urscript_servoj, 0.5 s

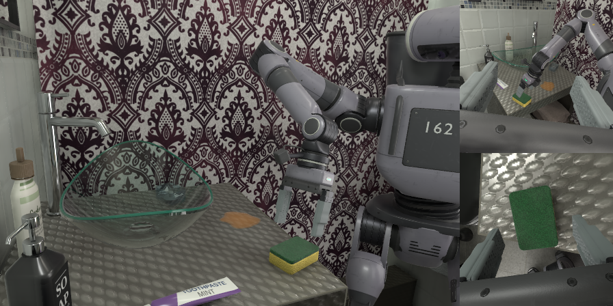R joints -37 129 24 125 -97 51 91, 421 -314 80, 33 -7 -94, -44 -89 -8, 88. L joints 61 26 -8 131 -84 73 4, 317 69 422, 17 -98 -7, -98 -16 -11, 94. Torso joints 302. Camera 1082 -199 400, -89 -38 -25, -40 92 3
servoj([-0.6494, 2.2514, 0.4183, 2.1792, -1.6846, 0.8884, 1.5943]) # right
rq_move(16) # right
servoj([1.0641, 0.4514, -0.1438, 2.2828, -1.4689, 1.2727, 0.0681]) # left
rq_move(0) # left
set_torso([0.302])

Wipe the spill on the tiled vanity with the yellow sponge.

servoj([-0.8480, 2.3252, 0.4365, 2.0993, -1.8246, 0.7872, 1.7140]) # right
rq_move(125) # right
